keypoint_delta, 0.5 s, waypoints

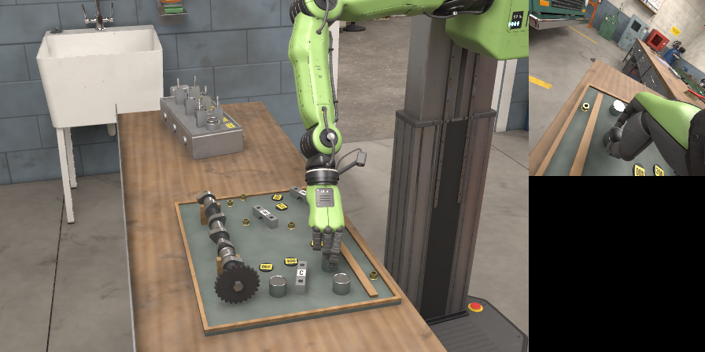R 122 662 1029, 2 100 0, -1 0 -100, 15, tips 15 26 124, 15 68 125, 6 43 67, -10 41 59. Base. Camera 1562, -1 43 90, 100 1 0

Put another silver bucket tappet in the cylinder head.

R500448498500500485501500513t501516496i502484496m500501496r500501498 B500500500
